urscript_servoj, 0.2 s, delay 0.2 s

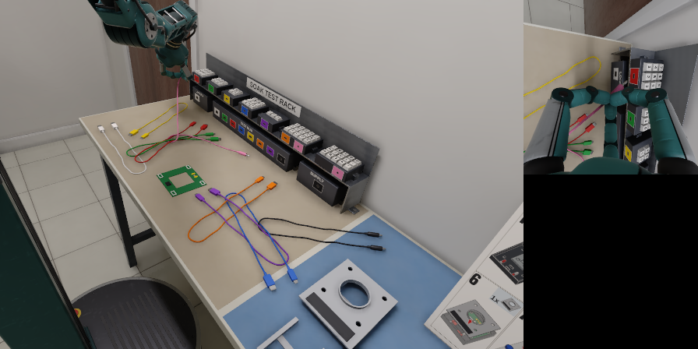R joints -37 30 61 34 -82 51, 489 385 137, 44 30 -85, 84 -47 27, 0, tips 0 -9 137, 6 3 135, -9 5 137. Torso joints 825. Base. Camera -30 -603 554, 56 57 -60, 76 -64 9
servoj([-0.6540, 0.5202, 1.0714, 0.5878, -1.4245, 0.8844])
rq_move(254)
set_thumb([0.000, -0.009, 0.137])
set_index([0.006, 0.003, 0.135])
set_middle([-0.009, 0.005, 0.137])
set_torso([0.825])
set_base([0.000, 0.000, 0.0000])

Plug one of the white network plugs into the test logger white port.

servoj([-0.6544, 0.5188, 1.0726, 0.5872, -1.4237, 0.8852])
rq_move(255)
set_thumb([0.000, -0.002, 0.132])
set_index([-0.001, 0.000, 0.131])
set_middle([-0.001, 0.000, 0.131])
set_torso([0.781])
set_base([0.000, 0.000, -0.0005])
